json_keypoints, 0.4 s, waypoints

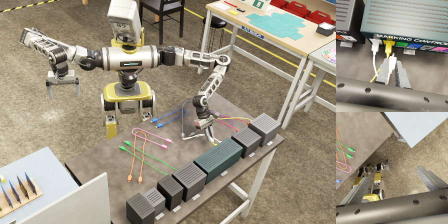R 321 -338 337, 0 0 -100, 0 -100 0, 110. L 458 376 90, 43 27 -86, 41 -91 -9, 15. Base. Camera 1575 -194 1289, -73 21 -65, 21 97 8
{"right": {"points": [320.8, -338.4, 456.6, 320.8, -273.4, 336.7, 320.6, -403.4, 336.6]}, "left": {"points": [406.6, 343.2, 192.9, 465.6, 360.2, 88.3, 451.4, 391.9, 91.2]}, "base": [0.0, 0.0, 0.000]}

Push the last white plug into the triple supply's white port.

{"right": {"points": [320.9, -337.4, 457.7, 321.0, -272.4, 337.7, 320.8, -402.4, 337.7]}, "left": {"points": [351.0, 430.1, 190.5, 408.0, 450.5, 86.4, 398.5, 468.5, 86.7]}}
